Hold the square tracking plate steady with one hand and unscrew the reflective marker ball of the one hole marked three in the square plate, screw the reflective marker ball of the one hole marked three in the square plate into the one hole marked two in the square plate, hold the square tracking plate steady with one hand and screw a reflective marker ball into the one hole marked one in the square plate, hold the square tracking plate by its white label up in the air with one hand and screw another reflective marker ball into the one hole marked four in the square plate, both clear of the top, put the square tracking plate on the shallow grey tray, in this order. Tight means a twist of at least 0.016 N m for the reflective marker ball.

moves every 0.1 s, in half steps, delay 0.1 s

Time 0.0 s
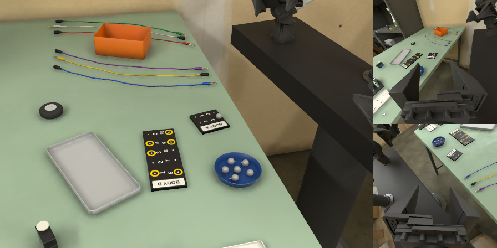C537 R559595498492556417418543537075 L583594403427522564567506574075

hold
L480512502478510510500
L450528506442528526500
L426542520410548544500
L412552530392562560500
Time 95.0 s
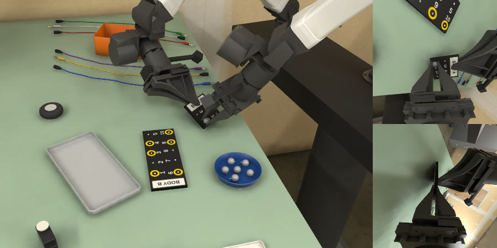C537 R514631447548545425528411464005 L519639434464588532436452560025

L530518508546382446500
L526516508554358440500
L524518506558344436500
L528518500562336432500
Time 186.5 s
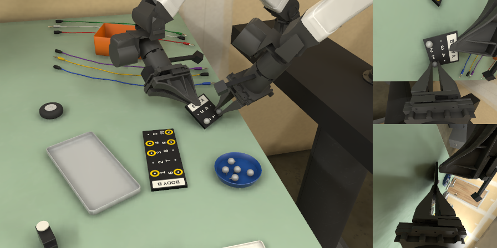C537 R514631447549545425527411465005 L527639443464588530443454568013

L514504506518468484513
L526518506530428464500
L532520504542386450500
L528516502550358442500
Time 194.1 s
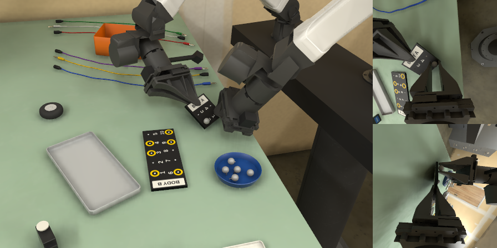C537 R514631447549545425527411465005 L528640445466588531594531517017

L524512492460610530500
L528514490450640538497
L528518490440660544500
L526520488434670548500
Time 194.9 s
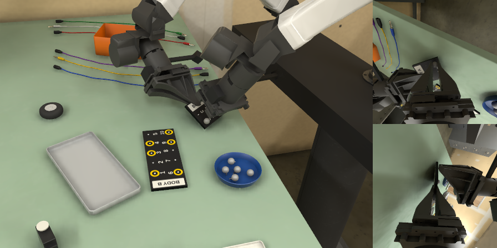C537 R514631447549545425527411465005 L528639444465588531530542415013

L494496486428670558500
L484480490428670564500
L480478494428668566500
L476478496428668568500
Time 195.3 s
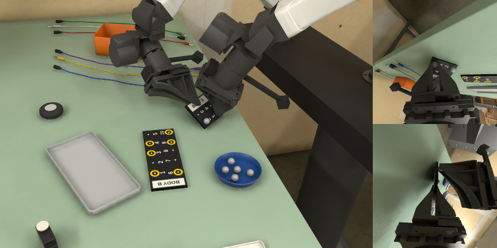C537 R514631447549545425527411465005 L528639444465588531454512412013

L474478502430668568500
L472476506430670570500
L472474510430670570500
L474474514432670570500
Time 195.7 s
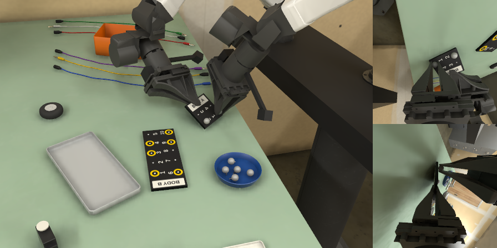C537 R514631447549545425527411465005 L528639443465589530408474469013

L478474518434666568500
L482476520438654562500
L490480512454622550500
L496484504470586534500
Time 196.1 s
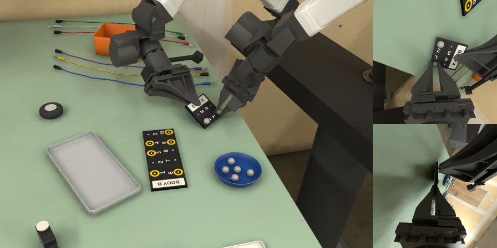C537 R514631447549545425527411465005 L527639444465588530423454544013

L498486502
L498484502494530512500
hold
hold
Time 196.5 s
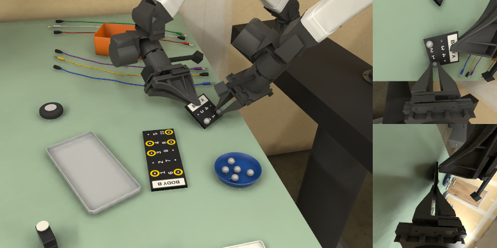C537 R514631447549545425527411465005 L527639443464588530442454567013

L516502504516468484513
L528516504528426464500
L534518504542386448500
L528514506552358442500
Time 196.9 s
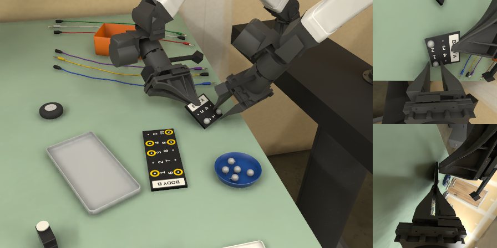C537 R514631447549545425527411465005 L528640443466589531432454557026

L526514502556340436500
L528516498560330432500
L528514500564326430500
L524512502564326430500
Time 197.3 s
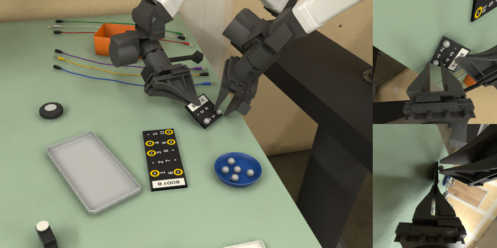C537 R514631447549545425527411465005 L528639444466589531406467490026

L518508504564326432500
L514508510564328432500
L510506516566330434500
L504502520568332434500
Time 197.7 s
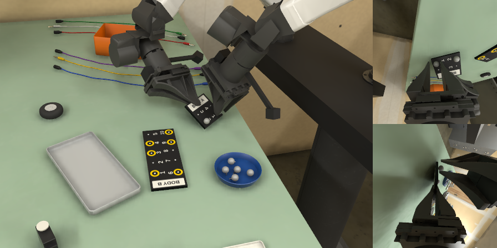C537 R514631447549545425527411465005 L529639443466589531438503422026

L494492520570334438500
L484482522574334444500
L480478520574334446500
L478480518576334446500
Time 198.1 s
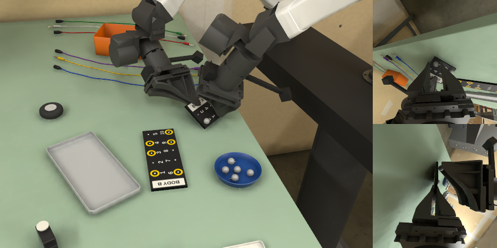C537 R514631447549545425527411465005 L528638444465588532511537408026

L482478512576334444500
L474468508576334446500
L470464506572338450500
L472468504568348454497
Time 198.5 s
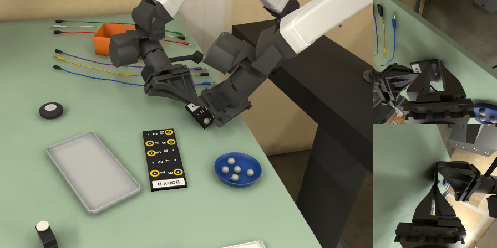C537 R514631447549545425527411465005 L528640444466589531577546455026

L484478506552380464500
L494486508534416476497
L496492508520448486500
L498498508508476494497
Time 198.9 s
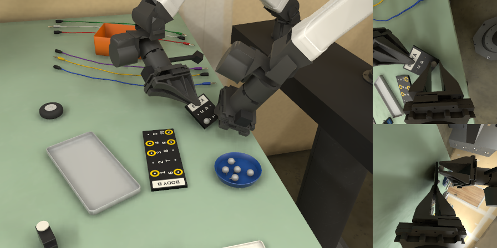C537 R514631447549545425527411465005 L528640444466589531594531514020

L506504504492522506500
L520510496476568516497
L524512490460610530500
L530516488448640538497
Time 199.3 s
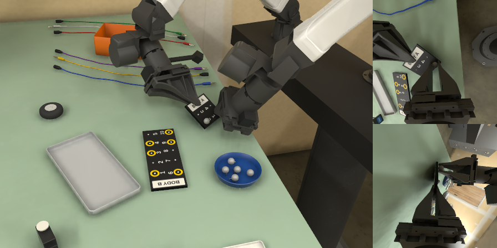C537 R514631447549545425527411465005 L528640445465588531593536505014

L530520490440660544500
L528522488434670548500
L522520486430674550500
L516520482430674550500
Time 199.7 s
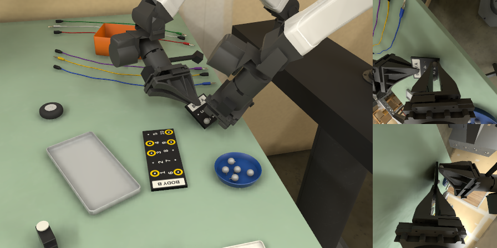C537 R514631447549545425527411465005 L528639444465588532565547440013

L510518482428674552500
L504514482428674552500
L494496486428672558500
L484480490428670562500
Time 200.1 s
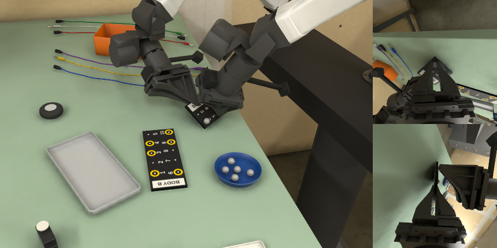C537 R514631447549545425527411465005 L528639444465588531491530405013

L480478494430668564500
L476478498430668568500
L474478502430670568500
L472476506430670570500
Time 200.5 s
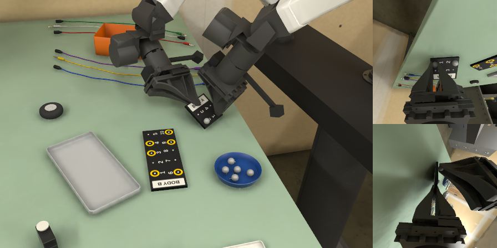C537 R514631447549545425527411465005 L528639443465589530425493435013

L472474512430670570500
L474474516432670570500
L478474518434666568500
L482476520438656562500
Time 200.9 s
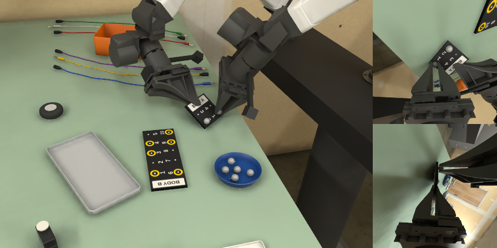C537 R514631447549545425527411465005 L527639443465589530409461509013

L490480512454624550500
L498484506470588534500
L498486502
hold
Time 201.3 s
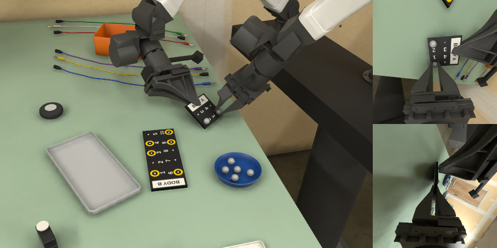C537 R514631447549545425527411465005 L527639443464588530437453562013

hold
L516500506516468482513
L530514508532422460500
L534516506546380446500
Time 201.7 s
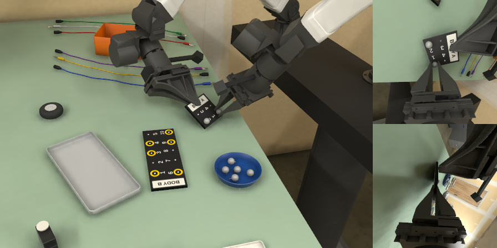C537 R514631447549545425527411465005 L528640443465589530435454561026

L528512506554352440500
L526514504558338436500
L530518500562330432500
L528516502562328430500
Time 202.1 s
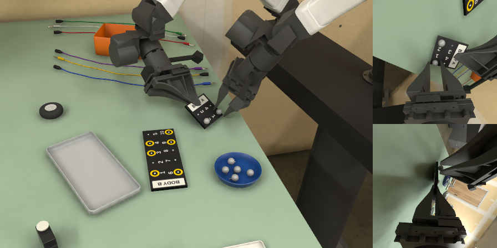C537 R514631447549545425527411465005 L528639444465589531408462507026

L524512504564328430500
L518510506564328430500
L516510510564330432500
L512508516566332432500
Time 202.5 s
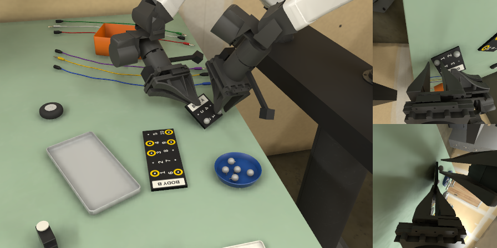C537 R514631447549545425527411465005 L529639444465588531426494433026

L504502518566334436500
L492488520570334440500
L482474520574336446500
L478474520574334446500
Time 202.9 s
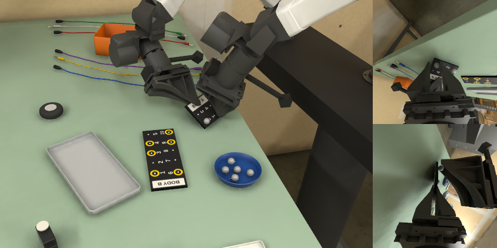C537 R514631447549545425527411465005 L529638444466589531493531405026

L478478516574336446500
L480476512576334444500
L474470510576334446500
L472466506574338450500
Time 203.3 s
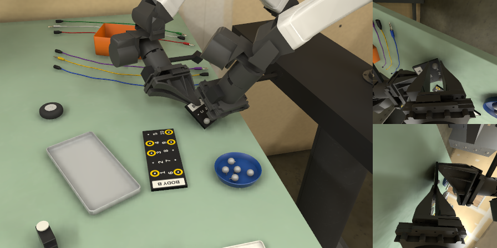C537 R514631447549545425527411465005 L529640444466589531565546439026

L472468504568348454497
L484476506550380466500
L494482508532418476497
L496490508518450488500
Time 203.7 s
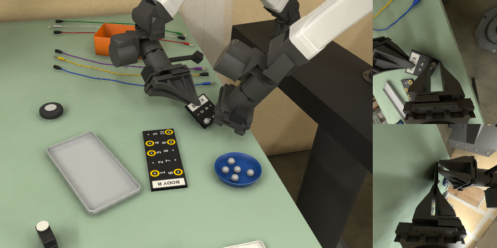C537 R514631447549545425527411465005 L528640445466589531594535504020

L498498506506478494497
L506504502492524506500
L520512496476568516497
L524514490462610530500
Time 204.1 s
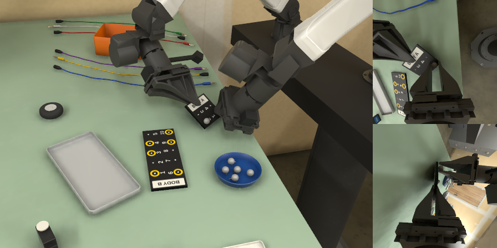C537 R514631447549545425527411465005 L528639445465588531594532514014

L528518490450640538497
L528520490440660544500
L526522488434670548500
L522522486430674550500
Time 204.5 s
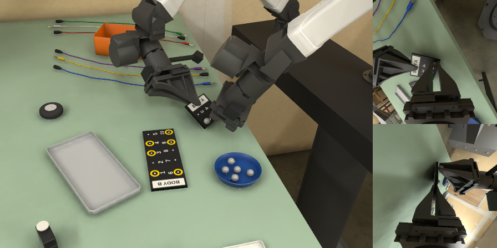C537 R514631447549545425527411465005 L528639445465588531577546456013

L514520482428676552500
L508518480428674552500
L500512482428674554500
L490496486430672558500
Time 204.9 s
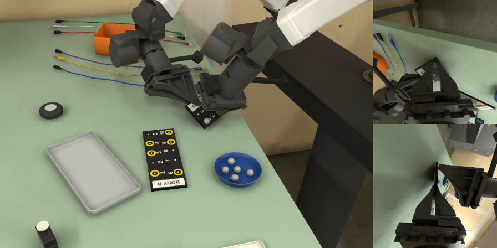C537 R514631447549545425527411465005 L529639444465589531511536408013

L480478490430670564500
L476476494430670566500
L472478498430670568500
L470476504430670570500
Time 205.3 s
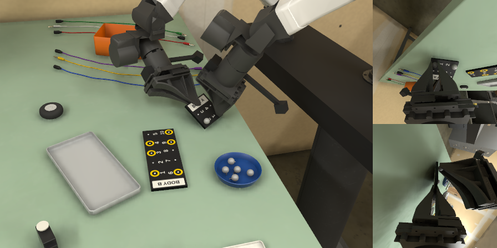C537 R514631447549545425527411465005 L528639443466589530438503422013

L470476508432670572500
L470474514432670572500
L472472520432670570500
L476472522434666568500
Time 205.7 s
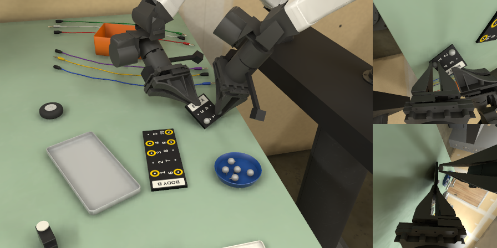C537 R514631447549545425527411465005 L528639443465589530406466489013

L482474524440656562500
L490480518456624548500
L496486510472588534500
L498486506
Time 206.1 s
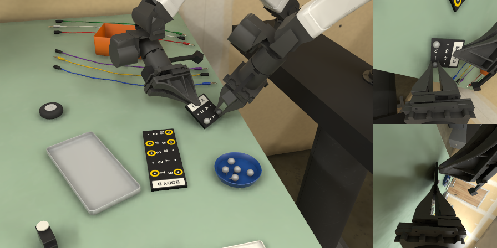C537 R514631447549545425527411465005 L527639443464589529431454556013

hold
hold
L516502510518470482513
L530516510532424460500
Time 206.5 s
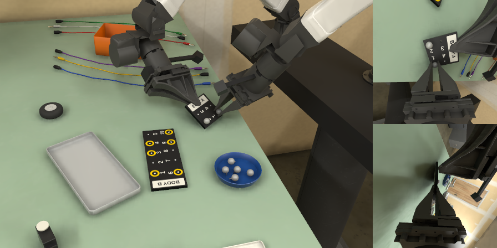C537 R514631447549545425527411465005 L527639443464588530443454568013

L534518508548380444500
L530514506556352438500
L528514504560338436500
L530516500560330432500
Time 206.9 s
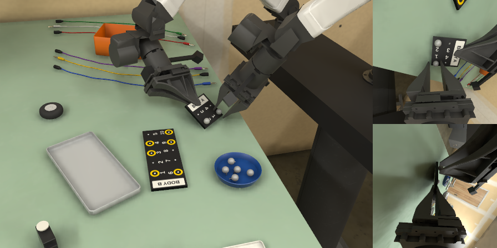C537 R514631447549545425527411465005 L528639444465588531410459516026

L528516502562328430500
L522512504562328430500
L518510506564328432500
L516508510564330432500
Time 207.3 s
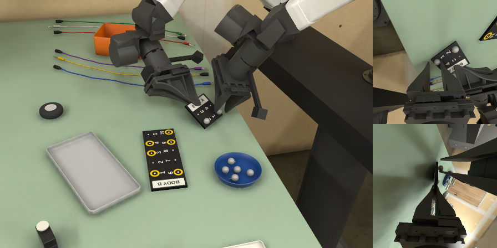C537 R514631447549545425527411465005 L528639444466589531415485450026

L510506516566332434500
L504502520568332436500
L492488520570334440500
L482476520574334446500
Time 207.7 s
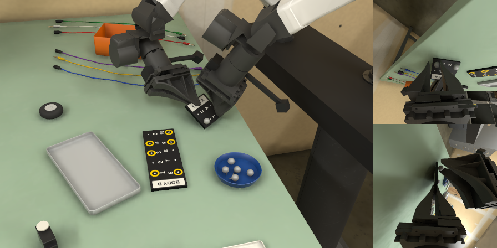C537 R514631447549545425527411465005 L529639444466589531473523406026

L478476518574336446500
L480480516574336446500
L480476512576336444500
L476470510576336448500
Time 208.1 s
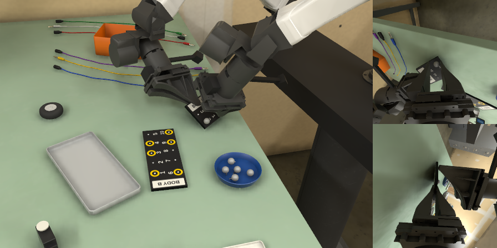C537 R514631447549545425527411465005 L528640444466589531557546431026

L472464508574338450500
L472468504568348454497
L482474506552380464500
L492484508534416476500
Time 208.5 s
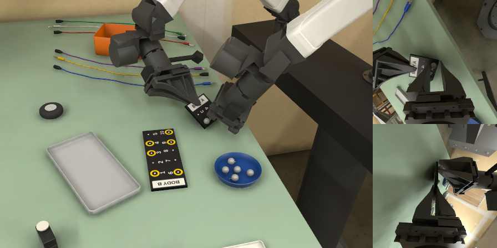C537 R514631447549545425527411465005 L528640445466589531591539489023

L496492510520450486497
L496498508508478496500
L506504504492524506497
L516510496476568518500
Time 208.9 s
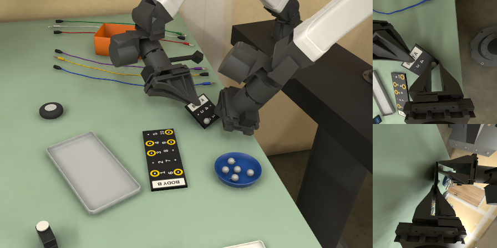C537 R514631447549545425527411465005 L528640445465588532594531516017

L524512492460610530497
L526514490450640538500
L528520490440660544497
L526522488434670548500
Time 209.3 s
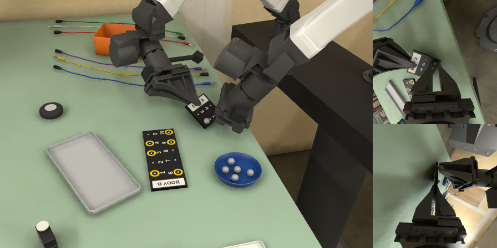C537 R514631447549545425527411464005 L528639445465588531586543473013

L520520486432674550500
L514520482430674552500
L508518482430674554500
L500512482430672556500
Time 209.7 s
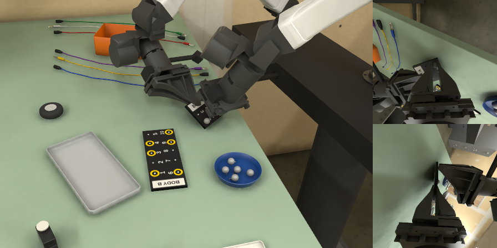C537 R514631447549545425527411464005 L529639444466589531530542414013

L490494486430672560500
L480478490430670564500
L476474496430670566500
L472476500430668568500
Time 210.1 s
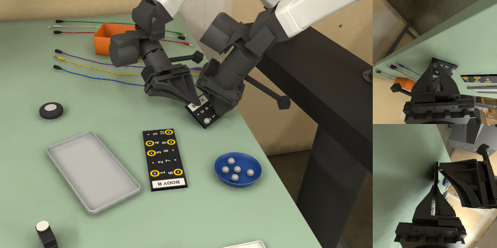C537 R514631447549545425527411465005 L529639443465589531453512413013

L470474506430670570500
L470474510432670572500
L470472516432672572500
L472470520432670570500
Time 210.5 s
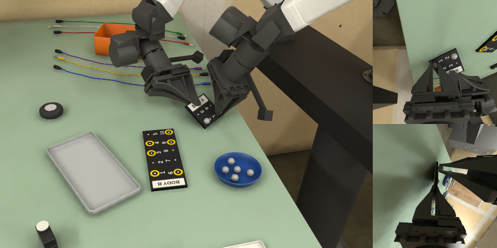C537 R514631447549545425527411465005 L528639443465589530408474470013

L476472524434666568500
L482474526440656562500
L490478518456624548500
L498484512472588532500
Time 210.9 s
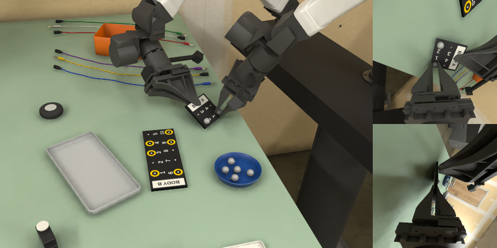C537 R514631447549545425527411465005 L527639443464589529428454551013

L500484508
L500484508496532512500
hold
L502484510
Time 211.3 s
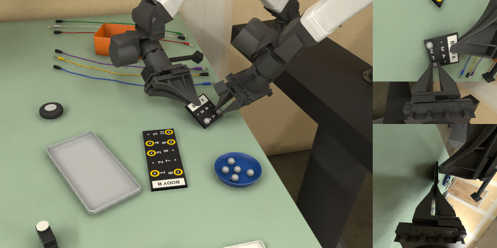C537 R514631447549545425527411465005 L527639443464589529443454568013

L506488510508502500513
L518502510518468482500
L530514510532426464500
L534516506544386450500
